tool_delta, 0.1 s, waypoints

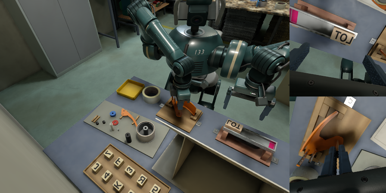R 113 580 521, 0 100 0, 5 0 -100, 6. L 319 504 413, 0 100 0, -87 0 49, 110. Base. Camera 1513, -5 70 71, 100 7 0

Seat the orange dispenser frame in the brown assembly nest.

R499500505500500499494 B501500500
